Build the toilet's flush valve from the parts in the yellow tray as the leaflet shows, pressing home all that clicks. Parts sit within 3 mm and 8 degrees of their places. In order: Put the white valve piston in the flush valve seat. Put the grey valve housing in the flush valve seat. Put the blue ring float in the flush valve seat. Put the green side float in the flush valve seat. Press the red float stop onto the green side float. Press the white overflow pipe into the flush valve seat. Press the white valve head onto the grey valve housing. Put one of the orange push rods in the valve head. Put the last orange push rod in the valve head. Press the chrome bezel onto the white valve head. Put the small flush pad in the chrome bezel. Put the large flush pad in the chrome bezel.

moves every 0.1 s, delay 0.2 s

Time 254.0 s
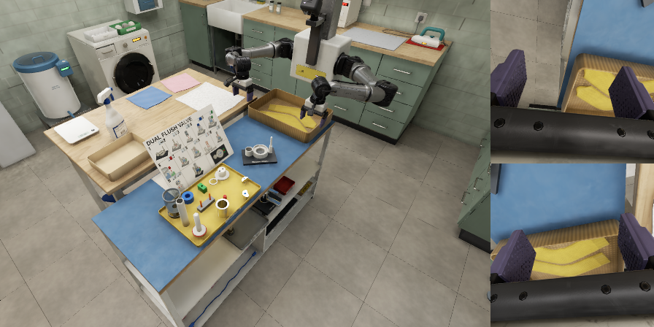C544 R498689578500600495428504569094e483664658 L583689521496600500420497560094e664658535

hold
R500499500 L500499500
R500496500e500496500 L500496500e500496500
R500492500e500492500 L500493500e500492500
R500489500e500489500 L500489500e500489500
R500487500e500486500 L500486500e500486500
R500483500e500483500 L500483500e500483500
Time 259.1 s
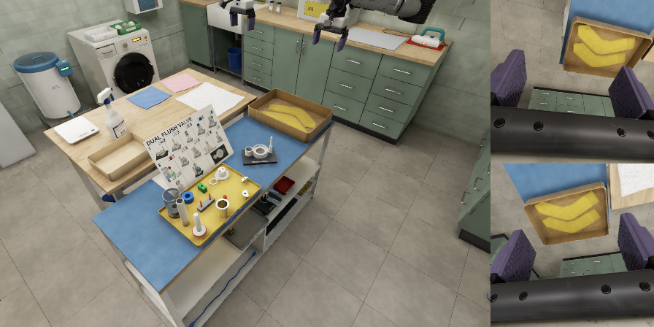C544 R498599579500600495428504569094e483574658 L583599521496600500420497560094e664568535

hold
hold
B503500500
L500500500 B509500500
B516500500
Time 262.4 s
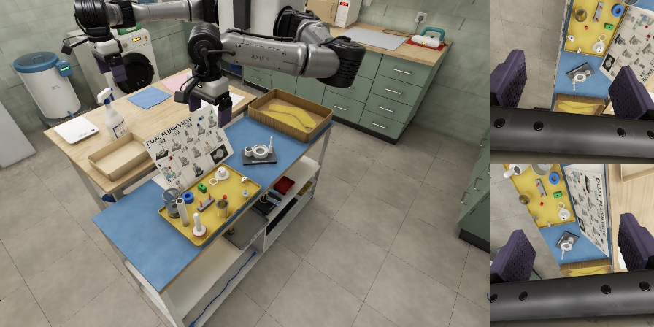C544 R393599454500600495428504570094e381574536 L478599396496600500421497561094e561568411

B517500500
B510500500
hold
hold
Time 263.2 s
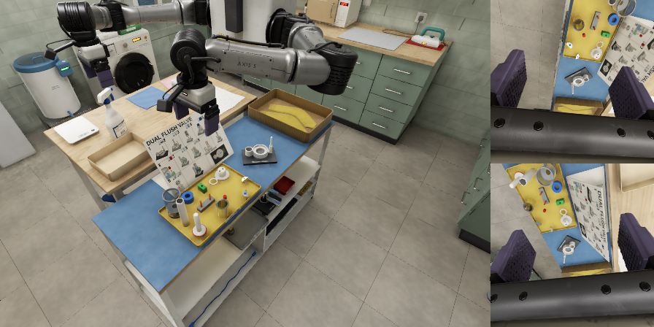C544 R387599447500600495428504569094e373574527 L472599389496600500421497561094e553568402

L495523503496502504493
L493536505495502505500
L492546505493503507493
L491551506492503508500
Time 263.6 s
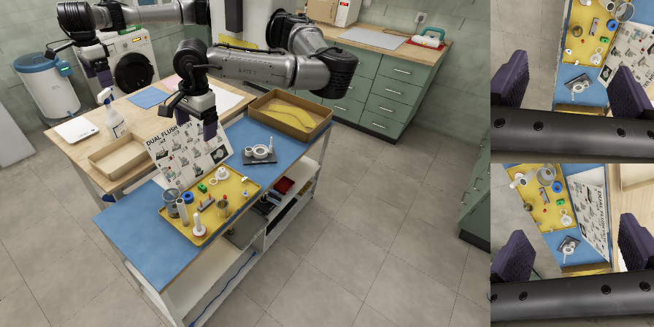C544 R387599447500600495428504569094e373574527 L471606390492600496422496562087e554571402

L491552506492503508495e506520500
L491551506492504508500e504520501
L491550506492504509495
L490551507492503509500
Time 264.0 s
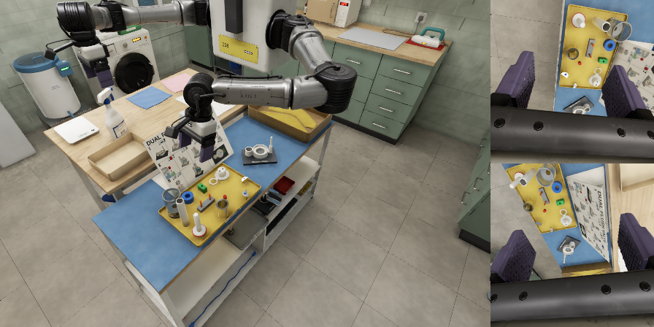C544 R387599447500600495428504570094e373575527 L467628392481597485425496566077e557580402

L490553507492503508494
L490552507491504508500
L490551506491504509495
L491551506492503509500
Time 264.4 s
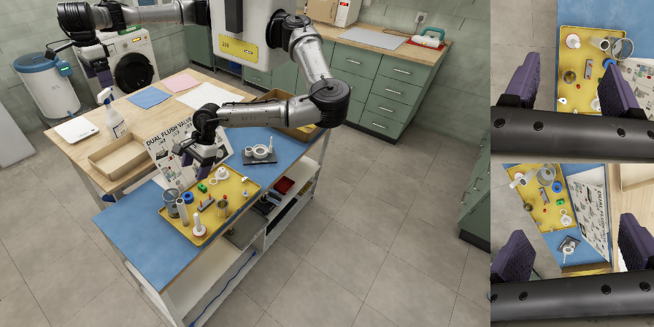C544 R387599447500600495428504570094e373575527 L462651395468591474430495571066e558592403

L491551506492503508495
L490552506491503508500
L491552506491503508495
L491551506492504508500
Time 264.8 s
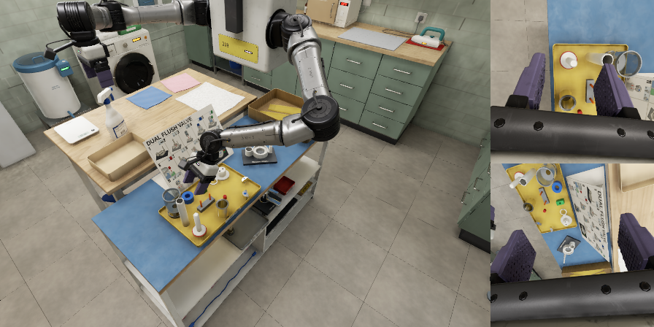C544 R387599447500600495428504569094e373575527 L458673397456583465434496575056e556606406

L491550506492503508496
L491550506491503508500
L491547506492503508497
L494537504494502507500
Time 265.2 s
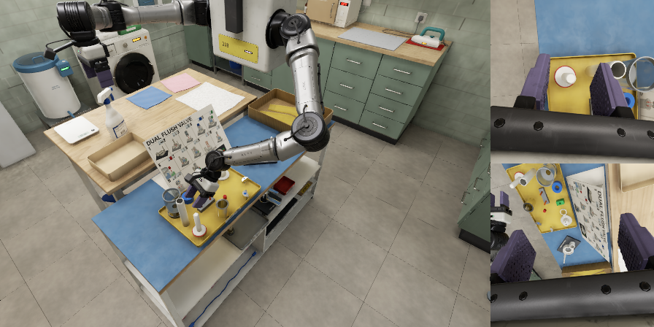C544 R387599447500600495428504569094e373575527 L454695400444572458439498579047e552622412

L496526502495501505500
L498514501
hold
hold
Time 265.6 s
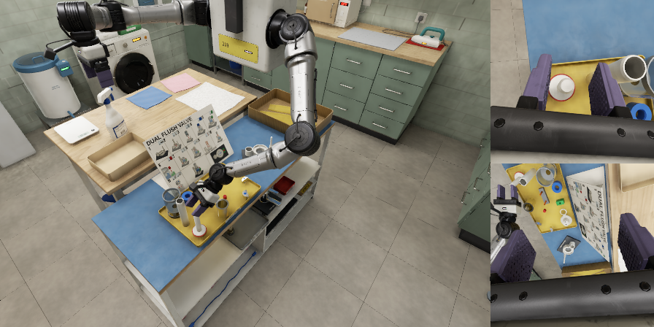C544 R387599447500600495428504569094e373575527 L452710402437563454441500581044e550637421

hold
L500510499
L500521498
L500528499
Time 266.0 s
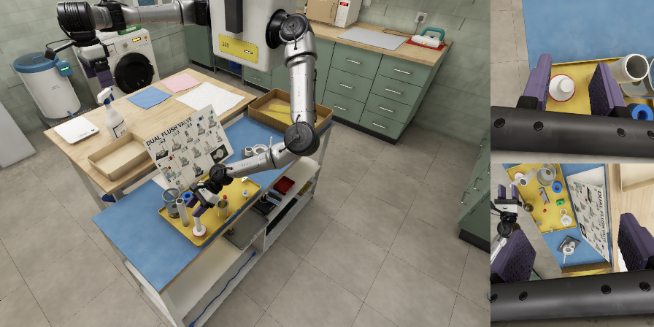C544 R387599447500600495428504569094e373575527 L451711402437563454441500581044e550638422

L500528499
L500522500
L501514501
L501507500
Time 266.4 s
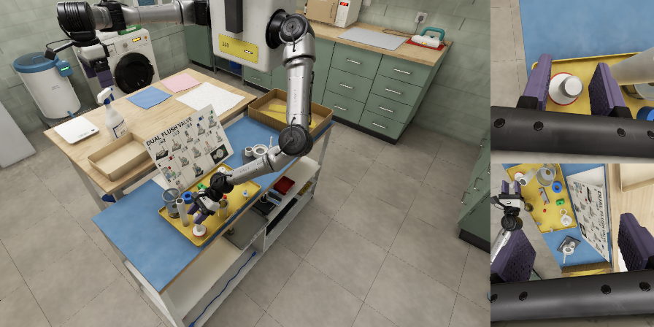C544 R387599447500600495428504570094e373575527 L451722401437563454441500581044e546643427

hold
hold
L500499500500500500460
L500500500500500500460
L500500499500500500460
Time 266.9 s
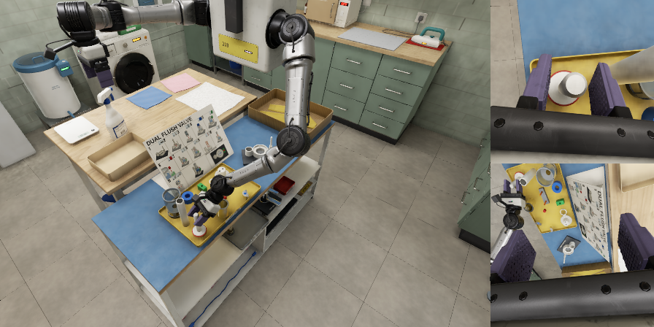C544 R387599447500600495428504569094e373575527 L451725402437563454441500581044e545646429

L500500500500500500460
hold
hold
L500499500
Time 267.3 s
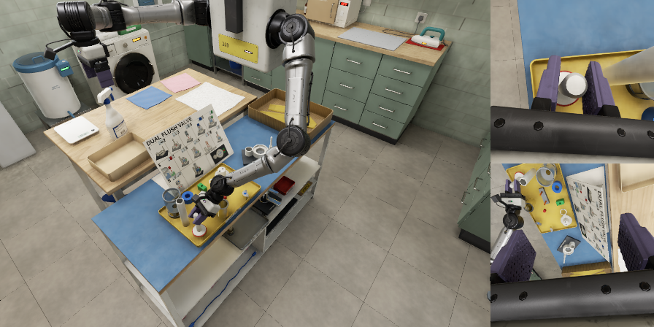C544 R387599447500600495428504569094e373575527 L451725401437563454441500581022e545646429

L500491500
L500481500
L502468502500501500500
L504459507500503500500
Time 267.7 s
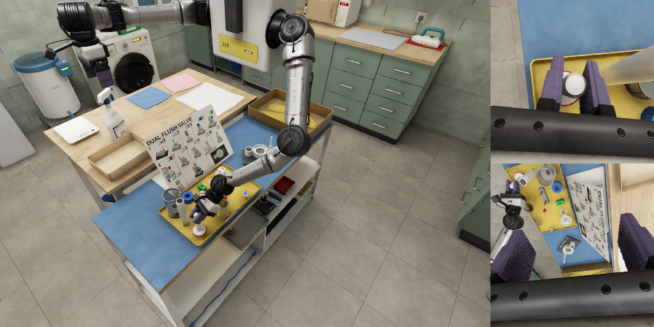C544 R387599447500600495428504569094e373575527 L451723402437563454441500581021e545645428

L509458518500506500500
L515463529500509500500
L520475539500512500500
L524487545500514500500
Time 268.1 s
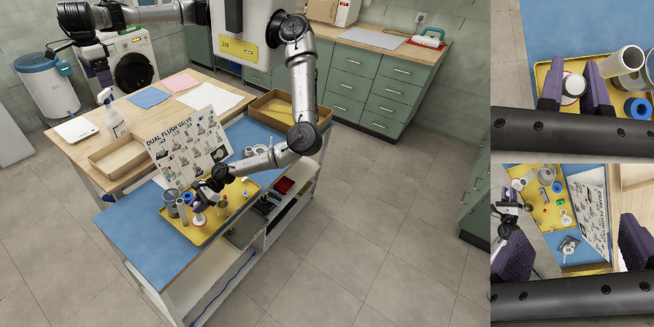C544 R387599447500600495428504569094e373575527 L454707405435563457445500583021e553636421

L525496548500514501500
L526501549500514501500
L525503549500515500500
L525503548501515500500
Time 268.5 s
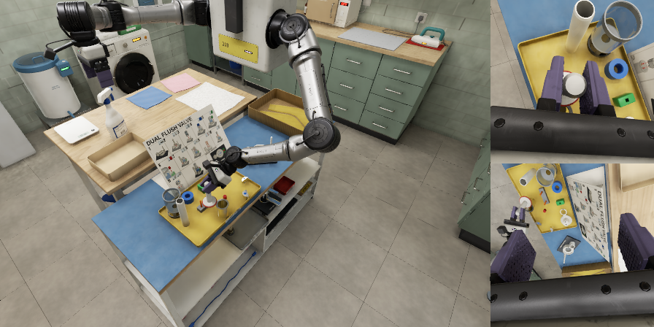C544 R387599447500600495428504569094e373575527 L463700424428563470462500592021e566631420

L526503548501515500500
L527503549500515500500
L526503549500515500500
L526503548500514500500
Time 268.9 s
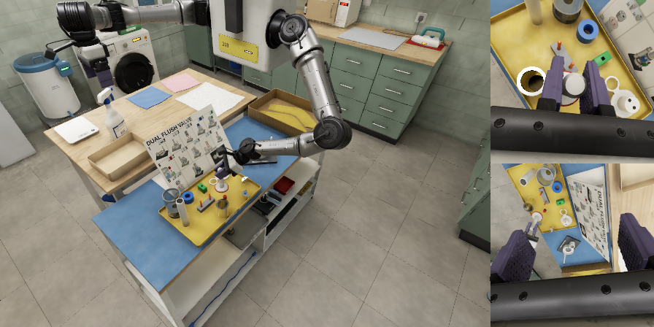C544 R387599447500600495428504569094e373575527 L475701446423563487483500599021e575632423

L526503548500514500500
L526503548500515500500
L527503548501515500500e506502506
L527503548501515500500
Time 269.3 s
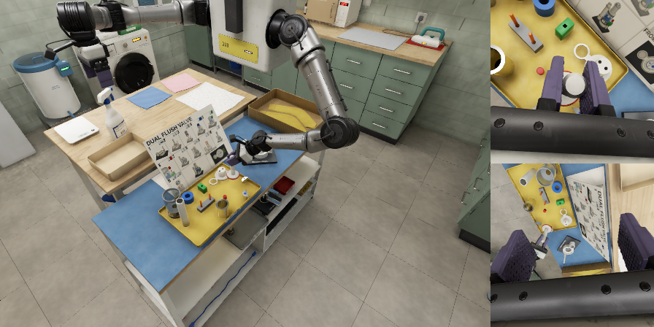C544 R387599447500600495428504569094e373575527 L486703467422563503505501600021e581633426

L527502548500515500500
L527503548500514500500
L527503548500514500500
L527502549500515500500
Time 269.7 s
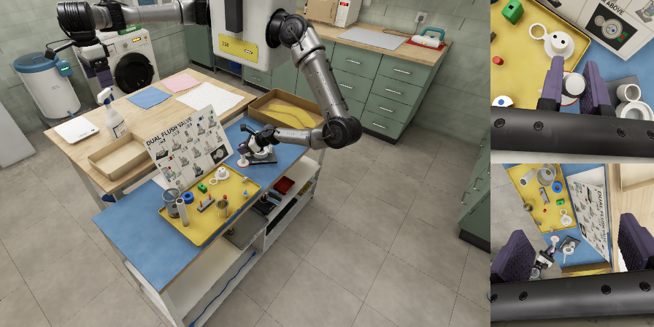C544 R387599447500600495428504569094e373574527 L498704488425563521527501596021e584635429

L527502548501515500500
L528503547501514499500
L526504545500514500500
L523505540500513500500
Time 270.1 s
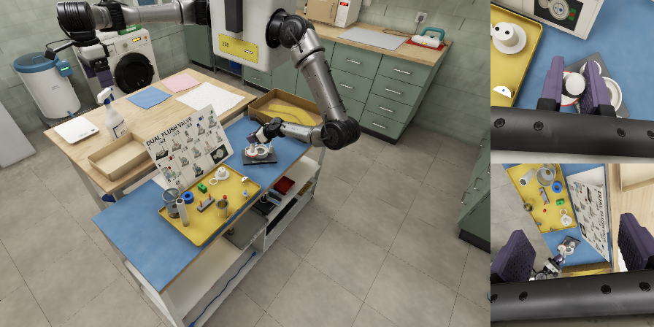C544 R387599447500600495428504570094e373574527 L509705510431563537548500588021e584639434

L515510527500508500500
L507515512500504499500
L503511504
L501503500500500500500
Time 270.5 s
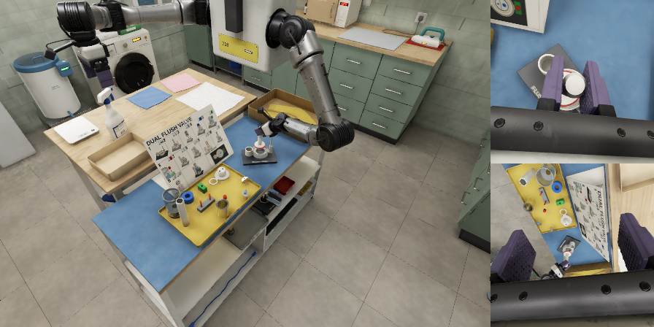C544 R387599447500600495428504570094e373574527 L519708527439563548562501578021e582645438

hold
hold
L499504499
L500508500
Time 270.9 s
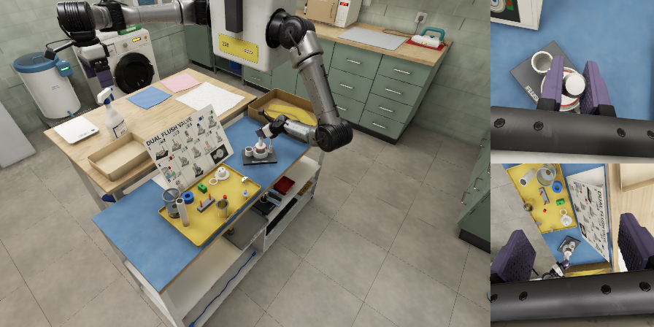C544 R387599447500600495428504569094e373574527 L520710528440563549563500578021e581646439

L501511500
L501511500
L500510500
L499509500
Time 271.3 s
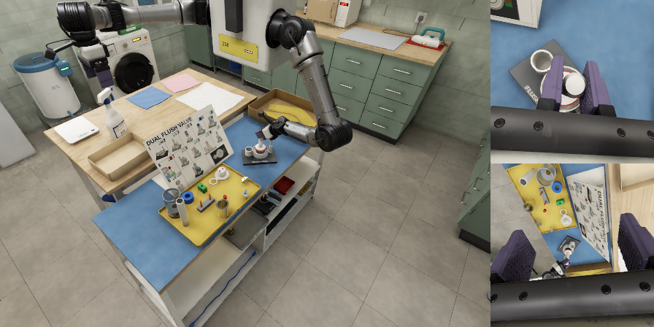C544 R387599447500600495428504569094e373574527 L520713528439563549563500578021e582647441

L500508500
L501507500
L500504500
hold
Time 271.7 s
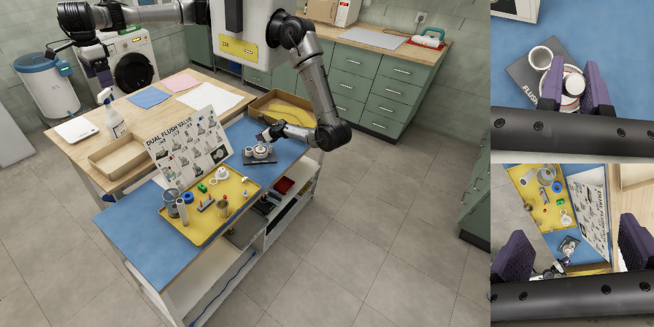C544 R387599447500600495428504569094e373574527 L520717528440563549563500578021e582648443

hold
L500500500500500500511
hold
hold
hold
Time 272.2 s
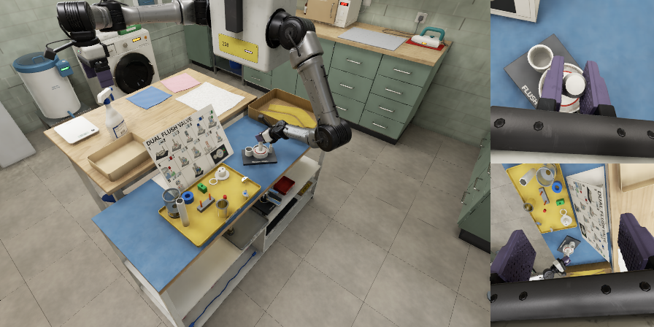C544 R387599447500600495428504569094e373574527 L520718528440563549563500578021e582649443

hold
hold
L500494500
L500483500
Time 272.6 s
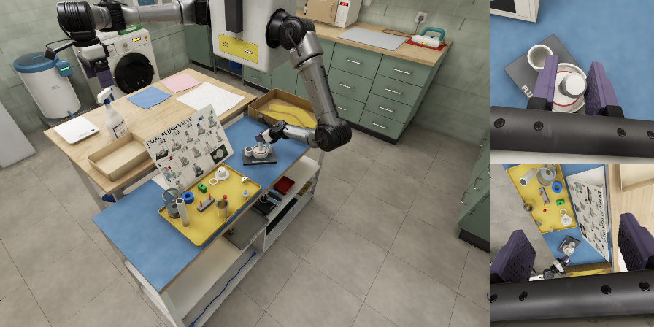C544 R387599447500600495428504569094e373574527 L520718528440563549563500578032e582649443

L498470498
L495459495500499500500
L486461487500495500500
L474475475500490500500
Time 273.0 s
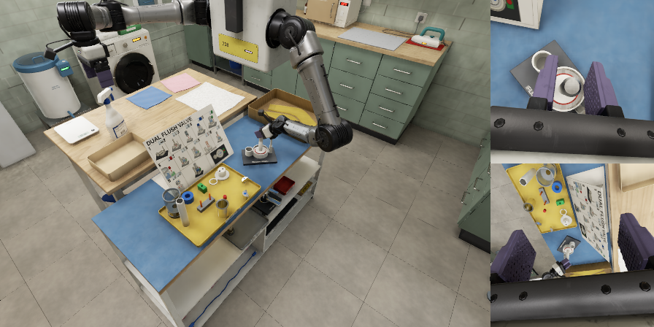C544 R387599447500600495428504569094e373574527 L519709527439563549563500578032e581646440

L464489466500487500500
L460500462500485500500
L460505461500485500500
L461506462500485500500
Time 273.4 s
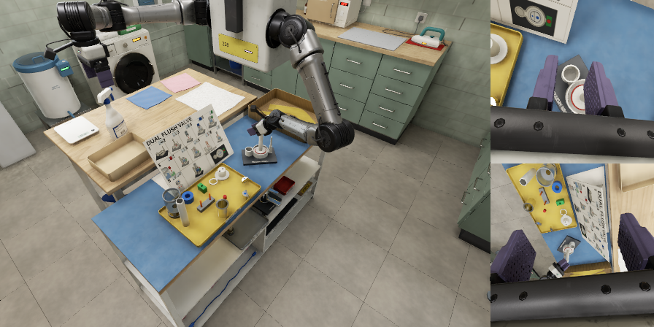C544 R387599447500600495428504569094e373574527 L507700515433563539550500587032e580641433

L460505462500485501500
L460505461500485501500
L461506461500485500500
L462506461500485500500e480503496
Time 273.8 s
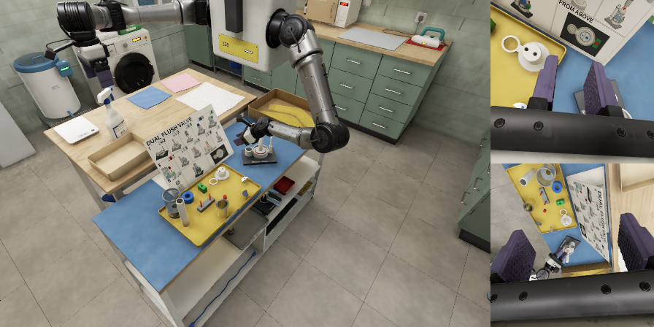C544 R387599447500600495428504569094e373574527 L490702498426563523529500596032e575642432

L461505462499485500504
L461505461499485500500
L462506461500485500515
L462506461500485500500
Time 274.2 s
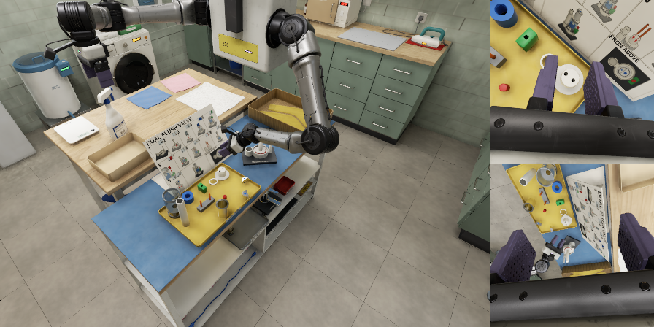C544 R387599447500600495428504569094e373574527 L473705481422563505507500600033e567643430

L462505461500485500512
L462505462500485500500
L462505461499485500512
L462505462499485500500
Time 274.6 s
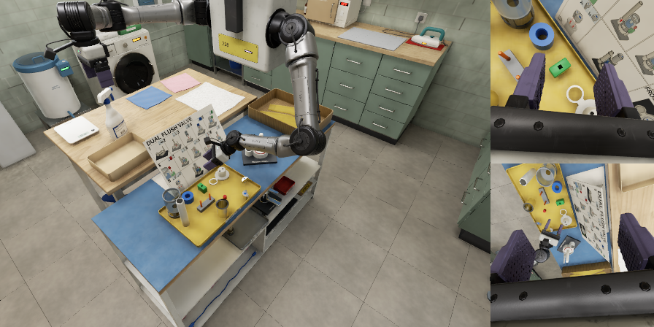C544 R387599447500600495428504570094e373574527 L456707463423563488484499599057e557645430

L462505461500485500513
L463506461500485500500
L464506463500485500512
L465505464500485500500
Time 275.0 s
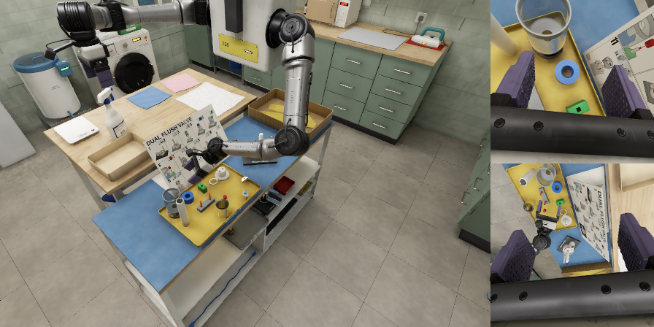C544 R387599447500600495428504570094e373574527 L439710446428563471462500593079e544648432

L469504469500487500506
L477503476500491499500
L486502485499494499500
hold
